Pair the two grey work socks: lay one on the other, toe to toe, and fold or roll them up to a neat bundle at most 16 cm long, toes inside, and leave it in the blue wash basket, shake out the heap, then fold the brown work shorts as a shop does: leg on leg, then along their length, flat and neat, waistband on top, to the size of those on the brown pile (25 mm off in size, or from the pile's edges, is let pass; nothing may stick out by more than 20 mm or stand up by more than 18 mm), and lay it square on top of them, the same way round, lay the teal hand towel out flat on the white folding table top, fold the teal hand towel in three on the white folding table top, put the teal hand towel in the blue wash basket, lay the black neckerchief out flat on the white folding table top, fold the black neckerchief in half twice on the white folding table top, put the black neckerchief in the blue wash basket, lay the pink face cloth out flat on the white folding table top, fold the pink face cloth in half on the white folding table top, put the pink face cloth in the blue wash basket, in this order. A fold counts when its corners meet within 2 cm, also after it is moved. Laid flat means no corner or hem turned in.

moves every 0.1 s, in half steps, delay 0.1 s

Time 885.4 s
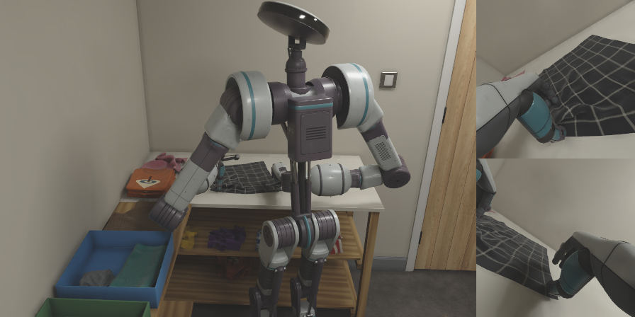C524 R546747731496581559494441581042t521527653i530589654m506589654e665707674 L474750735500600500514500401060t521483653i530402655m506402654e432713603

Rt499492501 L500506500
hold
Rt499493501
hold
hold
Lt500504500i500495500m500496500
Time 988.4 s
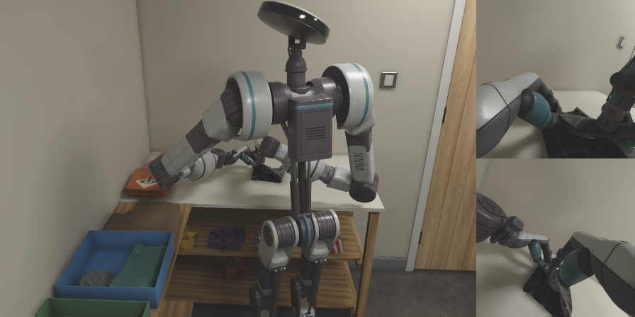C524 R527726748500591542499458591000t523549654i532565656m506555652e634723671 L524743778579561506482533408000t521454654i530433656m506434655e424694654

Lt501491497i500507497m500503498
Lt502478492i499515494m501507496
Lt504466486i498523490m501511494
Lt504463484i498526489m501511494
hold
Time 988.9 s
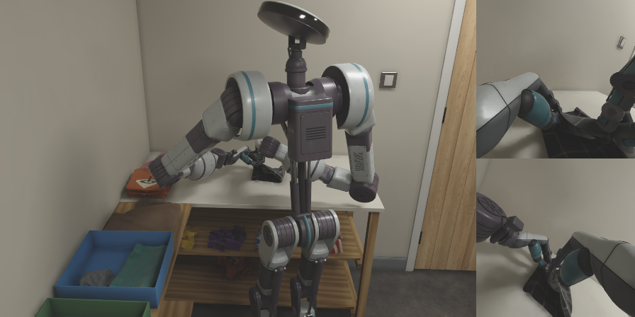C524 R527726748500591542499458591000t523549654i532565656m506555652e634723671 L524743778579561506482533408000t522452654i532434656m505440653e424694654

hold
hold
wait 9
L502498502504502502500
R500500500500498500500 L504496504508504505500
L508492505511508507500
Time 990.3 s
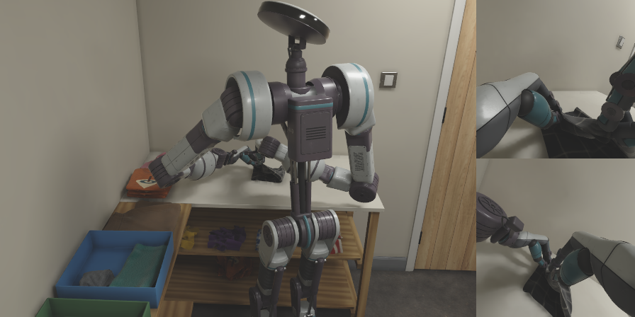C524 R526726748499591542498458591000t523550654i532565656m506555652e634722671 L524743779578562507480535409000t521452654i530435656m505440653e425695654

R502498500498498500500 L509488507513510509500
R504498500498496500500 L509484509517514512500
R504496502e515492511 L507480511519516514500
R506496501498496500500e515492511 L509478509521516514500
R506494503498496500500 L509476511521516514500
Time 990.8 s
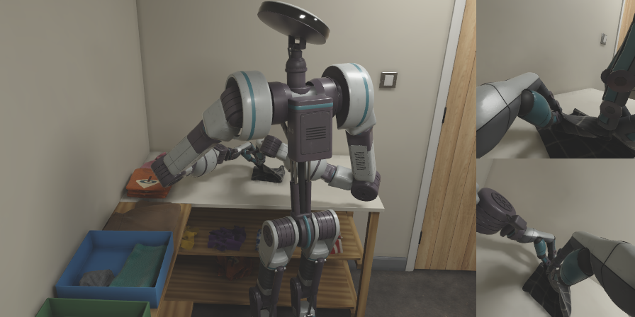C524 R527725748498591542495458591000t523550654i532565656m506555652e636721673 L526738781572569508465546418000t521452654i530435656m505440653e427694657

R508496501498496500500 L509476509521518516500e500486522
R508494503498496502500 L507472509523518516500e498482524
R510492503498496500500 L507472507521516514500
R510492503498496500500 L507474507521516514500
R510490503498496500500 L505470507521516514500
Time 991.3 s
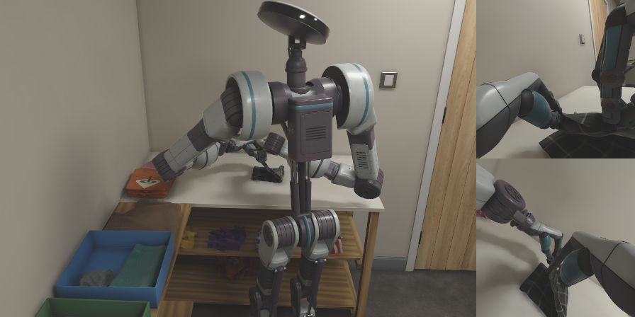C524 R529723749497592540492460591000t523550654i532565656m506556652e640719674 L528732783563576512447554434000t521452654i530435656m505440653e427691662

R512490503498496500500 L503468506521518514500
R514490503498496500500 L503468506521518514500
R514490503498496500500 L505468507521518514500
R514488503498496500500 L506466505521516516500
R514488505498496500500 L504464504519516516500e490472521
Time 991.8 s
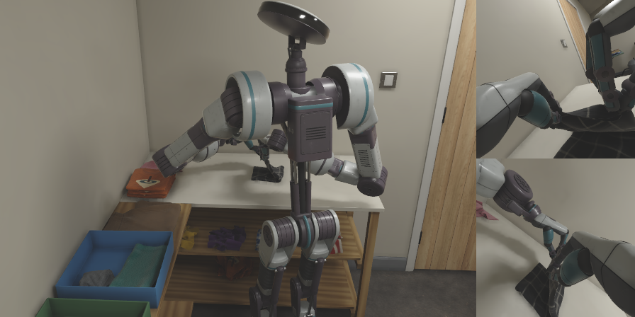C524 R533721749496592538489461592000t523550654i532565656m506556652e644717675 L529724785555582518431556454000t521452654i530434656m505440653e426687667

R516488505498494500500 L502464504517512514500e486470519
R517486508498490500500 L502466504513506513500
R521480510500480502500 L502466502505492512500
R525474512502474502500 L500460504497480510500i498526488
R531468517502470502500e590432530 L498458504493474507500
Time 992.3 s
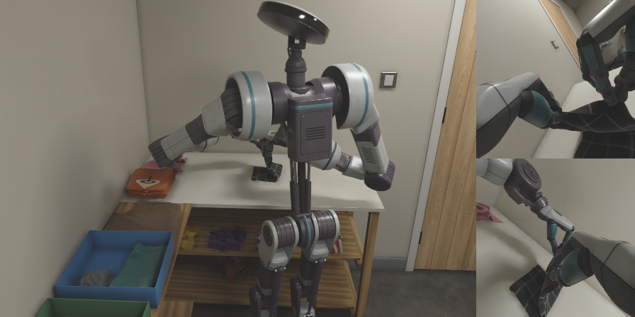C524 R537716752490592537477462589000t523550654i532565656m506556652e656710679 L529715786545586524425551458000t521452654i530434656m505440653e420677671

R534460521502468502500 L498456504493474507500
R538452527502468502500 L496452504493474509500e462422519
R542450530502470502500 L496454502491472509500e473440514
R541446532502470502500 L496450502493472507500e487472507
R541442532502468502500 L496448502493472507500e500498502
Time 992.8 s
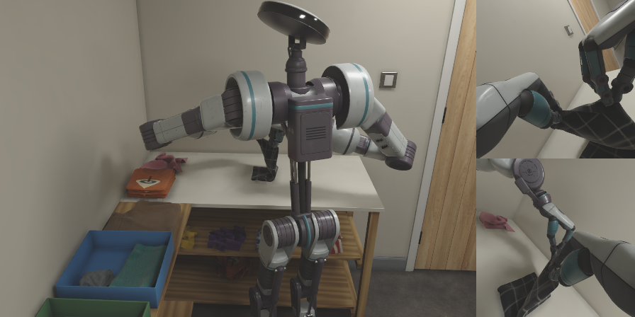C524 R546704758480591535454460579000t523550654i532565656m506556652e679687687 L528703786532590528434543438000t521452654i530434656m505440653e413662674

R539440532502468502500 L496446504493472507500
R537438531502468502500 L496442504493472509500
R534442529502468502500 L498444502493472507500
R530442527504468504500 L500444502493470507500
R528442525503470506500 L500444496493470505500
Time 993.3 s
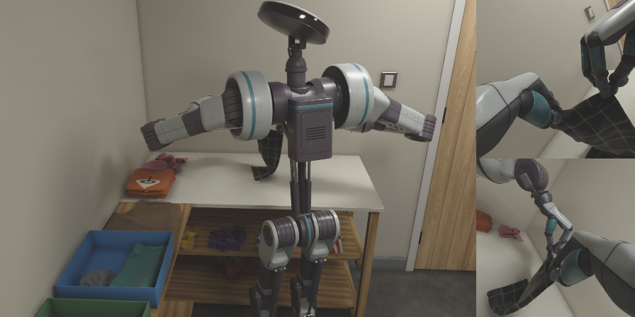C524 R554690765470590530435457562000t523550654i532565656m506556652e696658692 L526689787519594528450534421000t521452654i530434656m505440653e416664677

R526440522503470506500 L501440492496470504500
R524442520503472506500 L501440486496470502500
R522442520503472506500 L504442482496472502500e516486527
R520444520501474506500 L504444482496474504500e513480529
R520446522501478506500 L504446482496476504500e515480529
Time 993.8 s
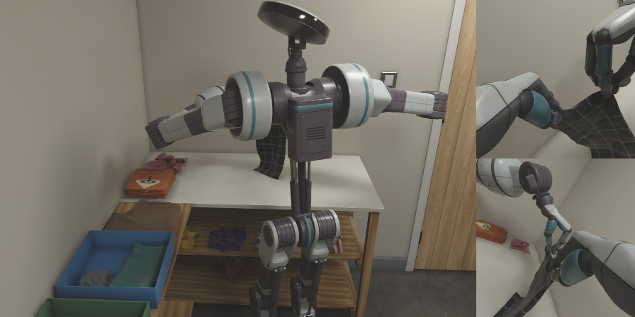C524 R560675770458588524424452543000t523550654i532565656m506556652e703636694 L527674783510595528471530409000t521452654i530434656m505440653e419662683

R516450520501480506500e504478498 L506450480496478502500e519482530
R515452517501478506500 L504450480496478504500e519478530
R513452515502478504500 L504452480496478504500e521476532
R511458513504484504500 L503458484496482502500
R505474507502488504500t504528486 L503474488498488502500
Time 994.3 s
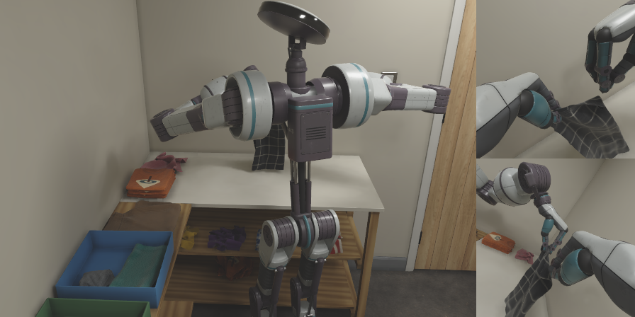C524 R563662774451585518420448528000t522555652i532564655m506555651e703633694 L527662778504596527488527404000t521452654i530434656m505440653e424657690

R502486502 L503486494
Rt500498501i497499499m499509503
Rt500499500i497498498
Rt500502499i498496498m500507502
Rt501512496i499489496m500501500
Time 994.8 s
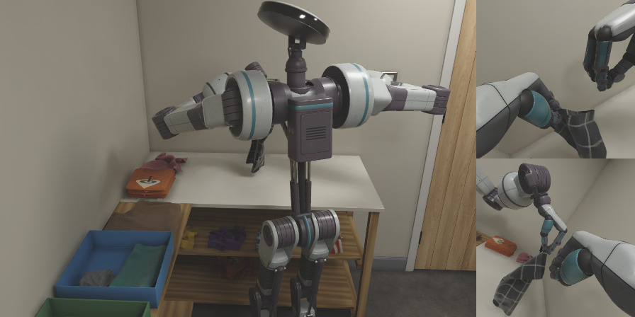C524 R563660774449585516419447526000t521553652i530566655m506562653e703634694 L528660777503596526490526404000t521452654i530434656m505440653e425656691

Rt503519492i499485494m500496497
Rt502511496i500490496m500498499
Rt501502499i500495499m500501501
Rt500498500i500498499m500502501
Rt500498500i500498499m500502501
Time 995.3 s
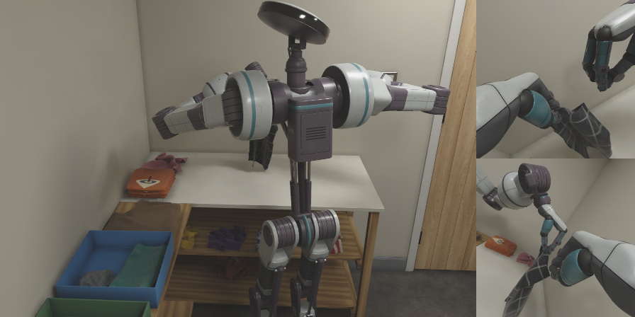C524 R563660774449585516419447526000t521552652i531565655m506562654e703634694 L528660778503596526490526404000t521452654i530434656m505440653e425656691

hold
hold
hold
Rm500499500
hold
